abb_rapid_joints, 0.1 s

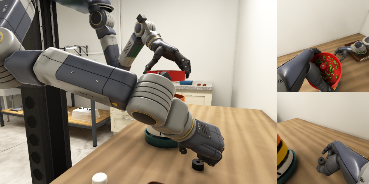R joints 40 46 -71 49 96 -48 -24, 587 -144 52, -18 56 -81, 95 31 0, 27, tips 15 18 124, 15 75 126, 6 44 74, -10 40 66, -22 39 59. L joints 3 20 -26 112 12 -84 39, 471 1 237, 2 -47 -88, -100 0 -2, 96, tips 16 25 117, 21 -117 118, 4 -116 120, -12 -112 119, -29 -108 100. Torso joints 723. Base. Camera 605 -563 268, -38 91 -16, 92 38 -1
T_ROB_R: MoveAbsJ [39.8,46.4,-71.1,48.7,95.6,-48.0,-24.3], vmax, fine, tool0;
T_ROB_R: g_MoveTo 26.7;
T_ROB_R: Set_thumb [14.7,17.9,124.2];
T_ROB_R: Set_index [15.5,75.2,125.5];
T_ROB_R: Set_middle [6.4,43.9,74.1];
T_ROB_R: Set_ring [-9.8,39.9,66.0];
T_ROB_R: Set_little [-21.6,39.3,59.2];
T_ROB_L: MoveAbsJ [2.6,19.6,-26.2,112.4,12.5,-83.5,39.1], vmax, fine, tool0;
T_ROB_L: g_MoveTo 96.0;
T_ROB_L: Set_thumb [16.4,24.6,116.5];
T_ROB_L: Set_index [21.3,-116.9,117.6];
T_ROB_L: Set_middle [4.4,-115.6,120.4];
T_ROB_L: Set_ring [-11.8,-112.4,118.8];
T_ROB_L: Set_little [-28.6,-108.4,99.6];
Set_torso [723.3];
Set_base [0.0,0.0,0.0];

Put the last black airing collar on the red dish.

T_ROB_R: MoveAbsJ [36.1,46.0,-68.8,43.7,97.4,-47.2,-28.1], vmax, fine, tool0;
T_ROB_R: g_MoveTo 26.9;
T_ROB_R: Set_thumb [14.6,17.7,124.1];
T_ROB_R: Set_index [15.5,75.4,125.6];
T_ROB_R: Set_middle [6.4,43.1,73.4];
T_ROB_R: Set_ring [-9.9,40.0,65.6];
T_ROB_R: Set_little [-21.4,39.3,59.2];
T_ROB_L: MoveAbsJ [3.2,15.6,-26.4,111.0,11.4,-78.7,37.3], vmax, fine, tool0;
T_ROB_L: Set_thumb [13.3,22.5,117.0];
T_ROB_L: Set_index [19.8,-106.9,121.8];
T_ROB_L: Set_middle [5.4,-109.6,121.8];
T_ROB_L: Set_ring [-11.3,-107.6,120.5];
T_ROB_L: Set_little [-28.6,-108.3,99.6];
Set_base [0.0,0.2,0.0];
